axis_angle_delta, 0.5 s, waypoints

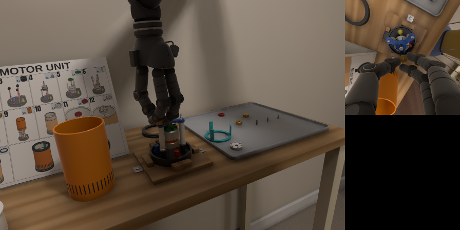R 544 -13 135, 0 0 -100, -100 3 0, 3, tips 0 -15 176, 15 18 178, -15 2 173. Base. Camera 163 308 307, 68 -66 -32, -71 -70 -7

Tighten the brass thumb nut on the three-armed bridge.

position: 0.5 -0.2 0.0; rotation: -0.01 0.00 -1.00 51.2; gripper: 0.0; thumb: 0.0 0.7 -0.2; index: 0.0 -1.0 -0.3; middle: 0.0 0.5 0.2
base: 0.0 0.0 0.0
